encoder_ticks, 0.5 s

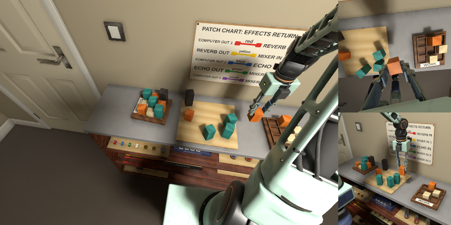R joints 22 26 2 109 0 46 -30, 457 -160 1024, -1 1 -100, 16 -99 -1, 39. Torso joints 442. Base. Camera -8 147 1569, 58 10 -81, 16 -99 0
2298,2340,2066,3289,2043,2572,1709,39,442,0,0,2048

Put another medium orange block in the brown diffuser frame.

2403,2444,2035,3142,2055,2608,1624,0,442,0,0,2048
